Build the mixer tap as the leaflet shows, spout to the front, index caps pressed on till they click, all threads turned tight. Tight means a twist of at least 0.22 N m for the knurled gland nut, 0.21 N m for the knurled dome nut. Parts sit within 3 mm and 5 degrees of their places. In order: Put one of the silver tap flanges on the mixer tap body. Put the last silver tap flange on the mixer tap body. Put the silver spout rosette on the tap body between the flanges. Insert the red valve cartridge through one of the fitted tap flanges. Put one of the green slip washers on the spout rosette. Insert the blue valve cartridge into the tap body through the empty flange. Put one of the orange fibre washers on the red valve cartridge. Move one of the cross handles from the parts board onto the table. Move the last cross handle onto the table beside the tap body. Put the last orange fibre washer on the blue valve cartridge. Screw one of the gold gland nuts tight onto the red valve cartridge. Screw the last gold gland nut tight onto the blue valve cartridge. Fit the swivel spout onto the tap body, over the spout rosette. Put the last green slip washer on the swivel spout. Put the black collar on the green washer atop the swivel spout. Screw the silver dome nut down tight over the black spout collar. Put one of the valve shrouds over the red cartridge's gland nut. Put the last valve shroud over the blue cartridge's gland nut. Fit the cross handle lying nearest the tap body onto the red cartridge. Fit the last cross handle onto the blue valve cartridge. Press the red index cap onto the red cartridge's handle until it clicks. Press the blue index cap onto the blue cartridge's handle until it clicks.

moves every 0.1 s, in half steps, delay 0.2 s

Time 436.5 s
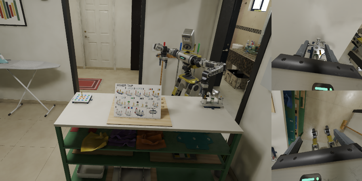C526 R591670762500600500459500591110e581626833 L674698637499600500503500600055e731640685

B492500501
hold
hold
hold
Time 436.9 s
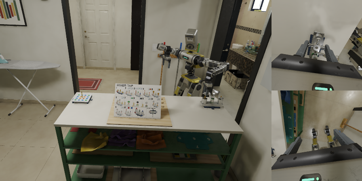C526 R598670764500600500458500591110e585626834 L680698640499600500503500600055e736640687

hold
hold
hold
L500504500
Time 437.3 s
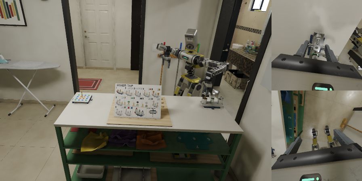C526 R597670764500600500458500591110e585626834 L680698640499600500503500600055e735640687

L501506502
hold
hold
L500500500
hold
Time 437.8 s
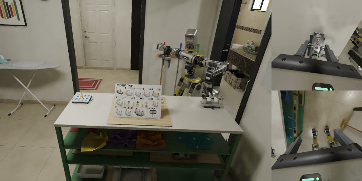C526 R597670764500600500458500591110e585626834 L680699640499600500503500600055e736640687

hold
hold
hold
hold
hold
L497498500
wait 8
L512506509
L519512516
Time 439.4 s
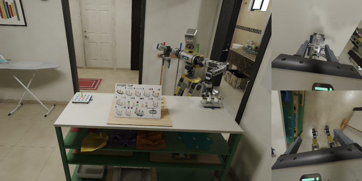C526 R597670764500600500458500591110e585626834 L680699640499600500503500600055e735640687

L515516514
L505516506
hold
L500504500
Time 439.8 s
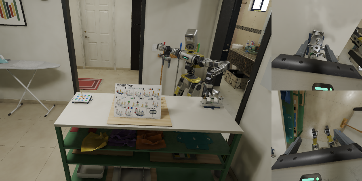C526 R597670764500600500458500591110e585626834 L683702643499600500503500600055e738638689

L500500500500502500500
hold
hold
L500514500
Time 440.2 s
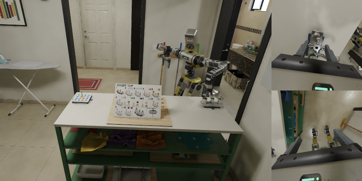C526 R597670764500600500458500591110e585626834 L683703643499600500504500600055e738638689

L500530500
L500534500
L500528500
L500516500
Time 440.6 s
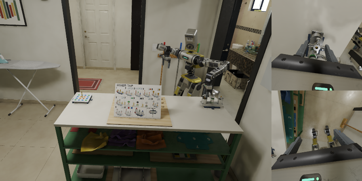C526 R597670764500600500458500591110e585626834 L683707643499600500504500600055e737638688

hold
hold
L500500500500500500510
L500500500500500500509
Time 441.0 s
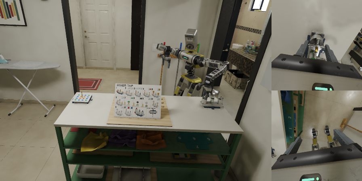C526 R597670764500600500458500591110e585626834 L683710643499600500504500600055e737639688

hold
hold
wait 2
L500486500
L500470500
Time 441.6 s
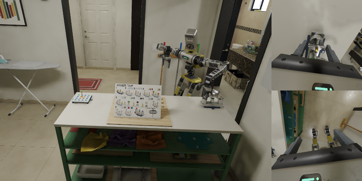C526 R597670764500600500458500591110e585626834 L683710643499600500504500600064e737639688

L500458500
L500454500
L500458500
L500470500
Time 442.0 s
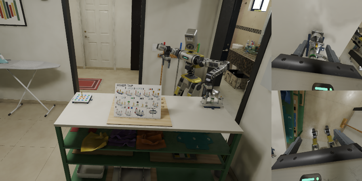C526 R597670764500600500458500591110e585626834 L683702643499600500504500600064e738638689

L500484500
hold
hold
hold
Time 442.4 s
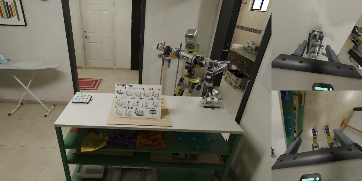C526 R597670764500600500458500591110e585626834 L683697643499600500504500600064e738637689

B503500498
B509500490
B518500479
B527499468
R496502501 L494502499 B536498458
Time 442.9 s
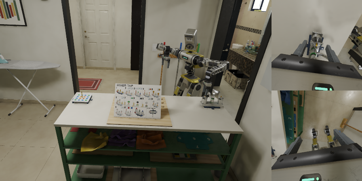C526 R591670766500600500462500593110e583626836 L671698641499600500508500600064e731637686

B544498449
B551498441
L497500500 B556497434
R498500501 B561496428
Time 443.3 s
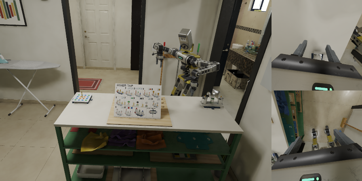C526 R566670775500600500478500598110e571626845 L625698639499600500524500597064e695637674

B564495425
B566495423
L498500501 B566495422
B565495422
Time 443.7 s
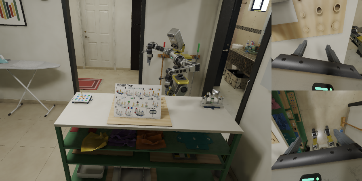C526 R539670793500600500498500600110e556626862 L568698647499600500543500590064e638637668

B563495425
B560496430
B555497435
B549498442
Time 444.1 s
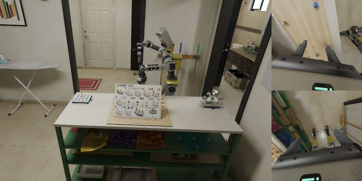C526 R513670818500600500521500598110e545626882 L508698670500600500562500578064e580638674

B542498450
L504498499 B535498460
B526499469
L503500498 B517500480
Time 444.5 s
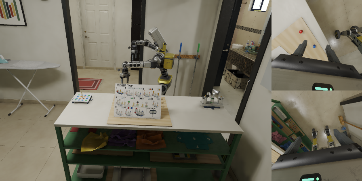C526 R497670841500600500537500593110e540626897 L468698695500600500575500567064e543638686

B507500491
R502498496 L504500495
hold
hold
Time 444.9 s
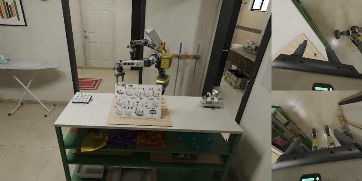C526 R496670844500600500539500592110e540626901 L463698699500600501576500565064e535637690

L498500501
hold
hold
hold
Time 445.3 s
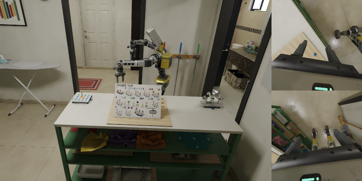C526 R496670844500600500539500592110e540626900 L463698699499600501576500565064e535637689

L500508483500488500464
L502518462500476500500
L501528440500464500500
L496534424499454498500
L494534418499452498500
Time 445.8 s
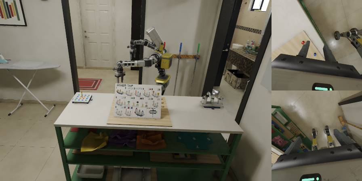C526 R496670844500600500539500592110e540626900 L463701691499600501565500576028e535637689

L494532420500456500500
L495524439500466500500
L495516459500476500500
L497508480498488501500
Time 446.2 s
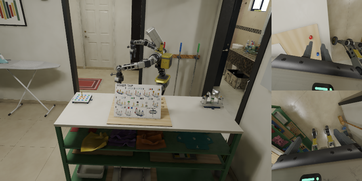C526 R496670844500600500539500592110e540626900 L462707676500600501539499592028e532640690

hold
hold
hold
hold
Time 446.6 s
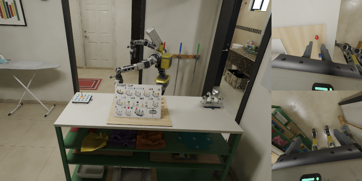C526 R496670844500600500539500592110e540626900 L462709673499600500532500595028e531641690

L500516500
L500532500
L500548500
L500558500
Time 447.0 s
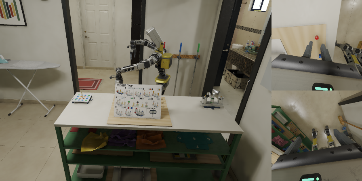C526 R496670844500600500539500592110e540626900 L462712673500600500532500595028e530642691

L500562500
L500560500
L500546500
L501532502
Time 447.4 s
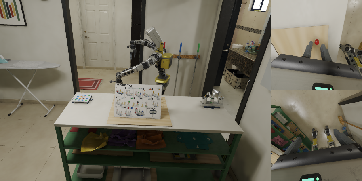C526 R496670844500600500539500592110e540626900 L462725672500600500532500595028e527646691

L500516500
L500504500
hold
hold
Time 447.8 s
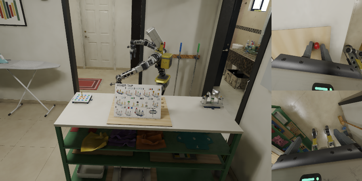C526 R496670844500600500539500592110e540626900 L462730673499600500532500595028e526647692

L500500500499500498472
hold
hold
hold
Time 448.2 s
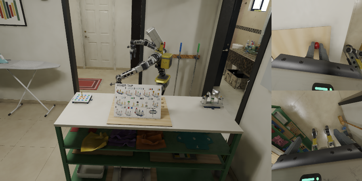C526 R496670844500600500539500592110e540626900 L462730673500600500532500595016e526647692

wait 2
L500480500
L503458500
L519434499502494499500
L538422494502490499500
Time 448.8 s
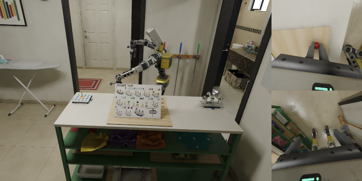C526 R496670844500600500539500592110e540626900 L463724673500600500531500595016e527646691

L561420492500484500500
L580424494500480500500
L581432493502480499500
L571442492502482499500
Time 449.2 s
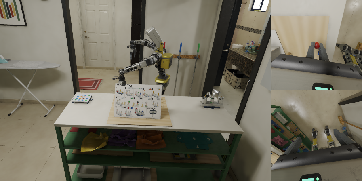C526 R496670844500600500539500592110e540626900 L474708671500600499521501598016e541631689

L554458495502486499500
L536472496502490499500
L518486497
L504496499500498500500
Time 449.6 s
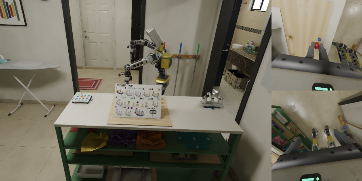C526 R496670844500600500539500592110e540626900 L487698670500600500510500600016e552622691

hold
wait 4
L502500499
hold
hold
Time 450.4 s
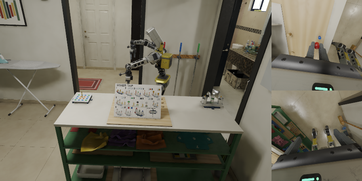C526 R496670844500600500539500592110e540626900 L487698670500600500509500600016e553621691

hold
B498500503
B491500510
B482500521
L505500496 B473499532
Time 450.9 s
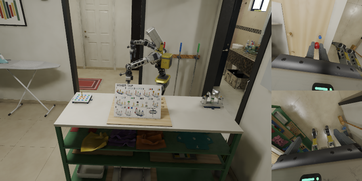C526 R496670843500600500538500592110e540626899 L490698668501600500508500600016e556621690

B464498542
B456498551
R503498498 B450498559
R502498496 L503500498 B445497566
